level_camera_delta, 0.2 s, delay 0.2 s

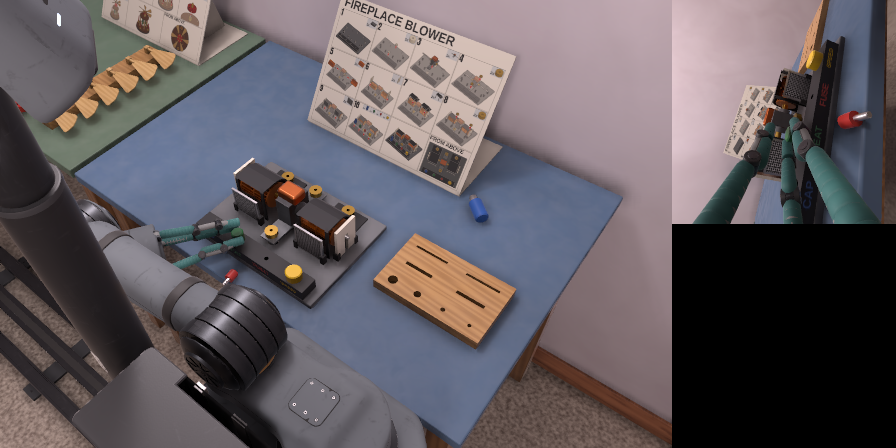R -225 869 730, 93 7 36, 28 50 -82, 28. Base. Camera 940, -3 76 65, 100 3 0

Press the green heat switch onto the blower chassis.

R500506500500500500489 B500500500
